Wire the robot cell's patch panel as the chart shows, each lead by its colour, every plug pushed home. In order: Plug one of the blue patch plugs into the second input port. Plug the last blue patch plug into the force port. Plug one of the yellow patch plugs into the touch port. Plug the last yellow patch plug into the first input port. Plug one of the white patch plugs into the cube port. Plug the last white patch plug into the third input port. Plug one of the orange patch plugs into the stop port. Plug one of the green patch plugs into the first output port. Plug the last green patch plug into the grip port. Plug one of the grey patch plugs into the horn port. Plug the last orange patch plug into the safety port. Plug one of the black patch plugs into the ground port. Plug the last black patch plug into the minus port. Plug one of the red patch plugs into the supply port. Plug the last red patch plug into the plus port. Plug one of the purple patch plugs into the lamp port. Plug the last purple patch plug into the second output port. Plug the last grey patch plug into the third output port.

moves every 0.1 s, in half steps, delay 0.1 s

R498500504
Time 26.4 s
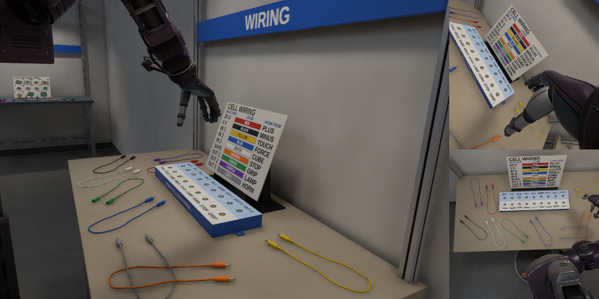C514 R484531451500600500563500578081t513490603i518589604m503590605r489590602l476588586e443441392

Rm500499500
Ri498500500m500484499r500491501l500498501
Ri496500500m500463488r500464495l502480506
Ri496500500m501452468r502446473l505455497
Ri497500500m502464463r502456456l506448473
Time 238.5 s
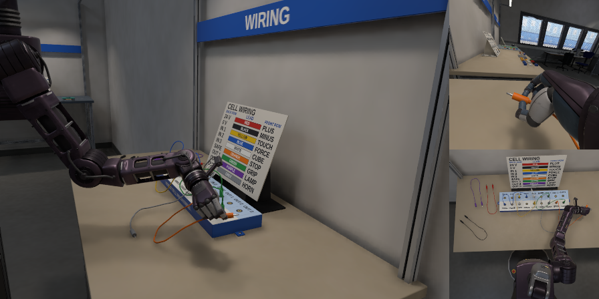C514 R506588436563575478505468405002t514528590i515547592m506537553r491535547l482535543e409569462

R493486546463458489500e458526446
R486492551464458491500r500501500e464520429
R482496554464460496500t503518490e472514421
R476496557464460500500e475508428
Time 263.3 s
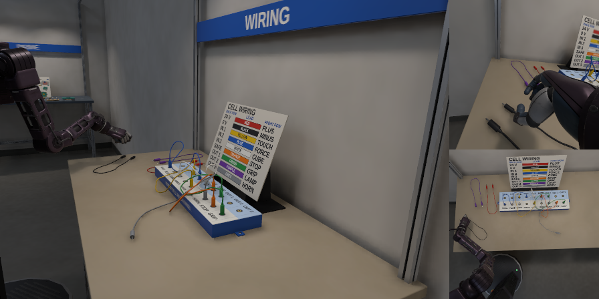C514 R376597646513585552599491491013t514522591i514557591m506537562r492534555l482532550e328575562

R502550492499524515500
R498530495498514508500
hold
R498502499
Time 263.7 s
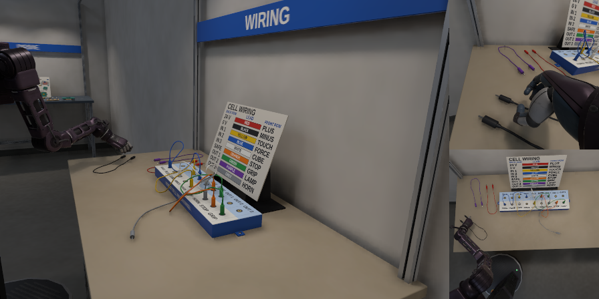C514 R377606645513586550597500476013t514522591i514556591m506537562r492534555l482532550e325574564

hold
hold
hold
R509514518
R519528534502500501500
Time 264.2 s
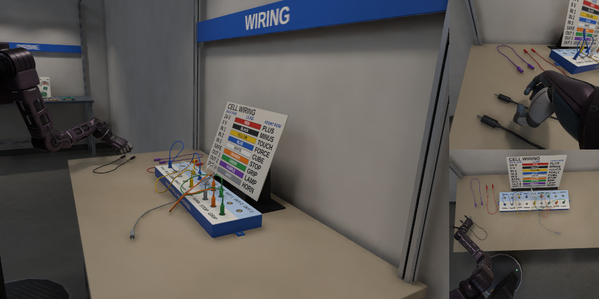C514 R377607646513586550597499476013t514522591i514556591m506537562r492534555l482532550e326574565

R524538545e535480542
R521540539e542478536
R514538529e542480527
R507534517e535484519
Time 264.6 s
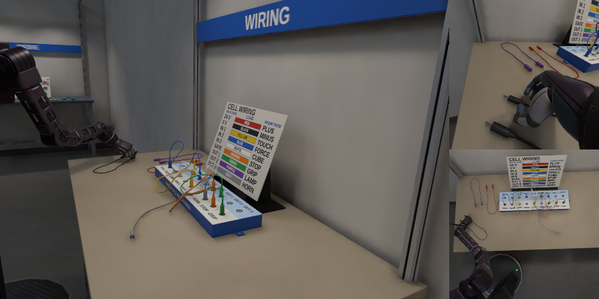C514 R382615653512586550597500476013t514522591i514556591m506537562r492534555l482532550e333570572

R504526511e522490513
R500520504
R498510504
hold
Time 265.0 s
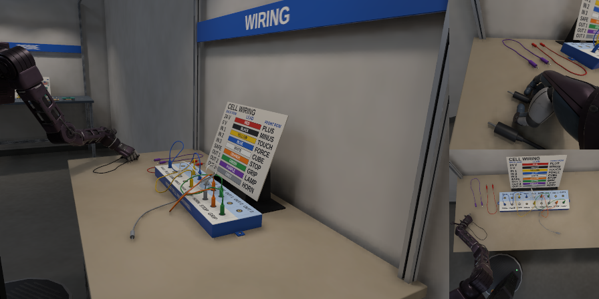C514 R382618655512585551597500476012t515522590i514556591m506537562r492534555l482532550e335568574

hold
Rt500505500i501495500
R498504499
hold
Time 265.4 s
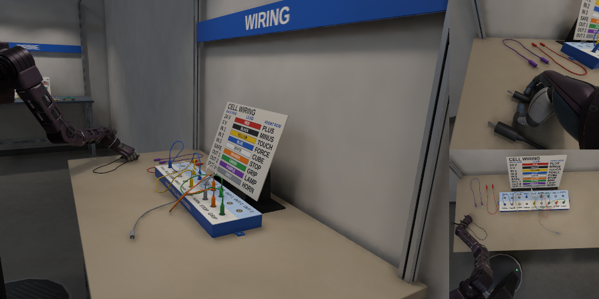C514 R382618655512585551597500476008t515525590i515553591m506537562r492534555l482532550e335568574

Ri500495500
hold
Rt499502500i500498500
Rt499500499i500499499
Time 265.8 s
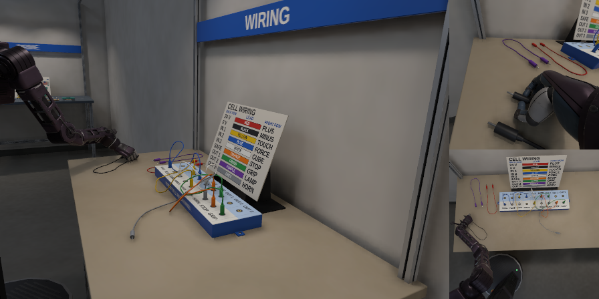C514 R383618655512585551597500476004t515526590i515550592m506537562r492534555l482532550e336568574

Rt500505497i501494497m500500499r500500499l500501499
R497498501t500510495i502489494m500500497r500500497l501500498
R497486501t502516491i504484490
R498468499t502514493i503487492m500500497l501500498
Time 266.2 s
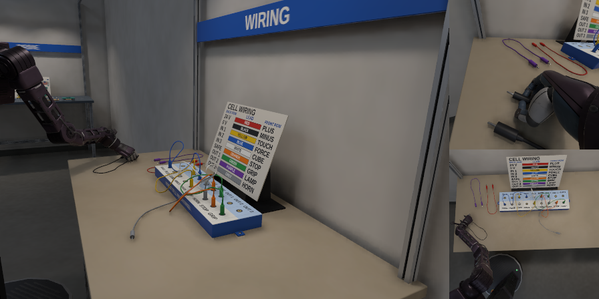C514 R383618655512585550597500476002t515528589i516547590m506537559r492534553l482533548e335568574

R496450498500502500500t501511496i502490496m500500497r500500498l501500498
R496444498t501507498i501493498r500500498
R497446501i501493497m500500497r500500498l500500498
R497458501r500500498l500500498
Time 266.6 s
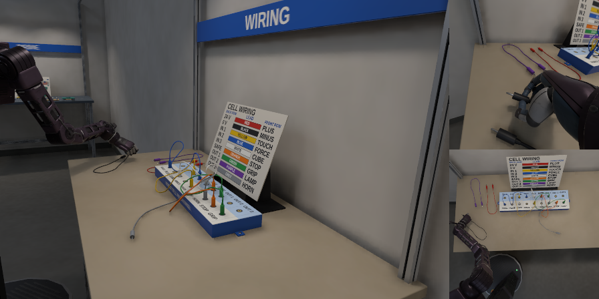C514 R382609655512586550597500475002t515528590i515548592m506537556r492534551l483533546e335569573

Rm500500498r499500498
R498492499m500500498r499500498l500501498
hold
hold
Rm500501499r500501499l500501499
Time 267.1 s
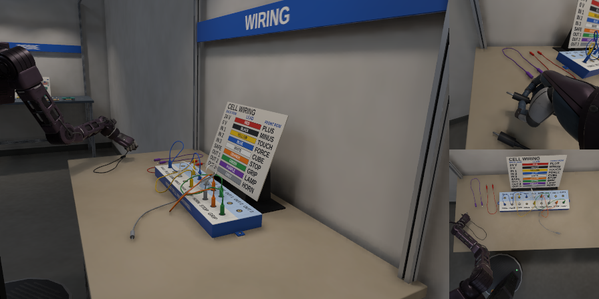C514 R382606655512586550597500475003t515528590i515548592m506538553r492534548l482534543e335569572

hold
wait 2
R514474476504494493500i502492495r500501499l500501500
R533448452505486485500
R549430428507482481500e543520408
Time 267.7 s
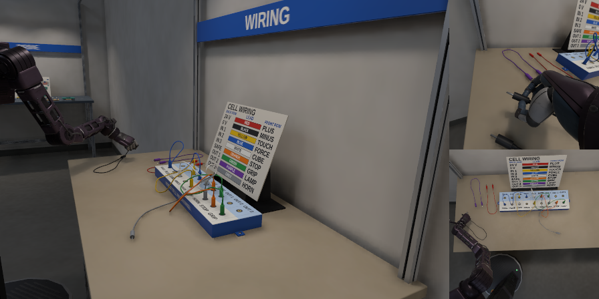C514 R385601651514584552598497479003t515528590i516548591m506538553r492535547l482535543e337571567

R551428423505482480500t501510496i501491494r500501500e551512405
R555432420503482481500t501511495i501489493
R556436418501482480500t502513493i502487492
R558440415500482482500t502515492i503486491
